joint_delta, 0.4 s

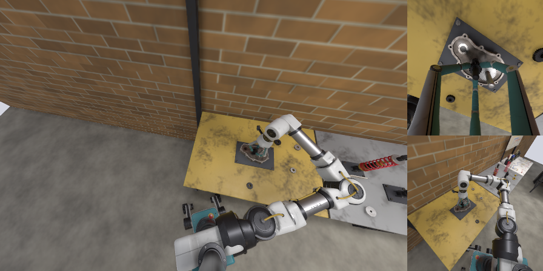R joints 87 93 -66 114 -86 98 -42, 408 -432 82, 0 0 -100, -44 -90 0, 25, tips 0 -18 199, 17 10 199, -16 10 199. Torso joints 207. Base. Camera 202 -28 926, 43 -11 -90, -27 -96 -1

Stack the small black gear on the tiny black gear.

R494503495503496488499504t500498500i501501500m498502500 B500500500
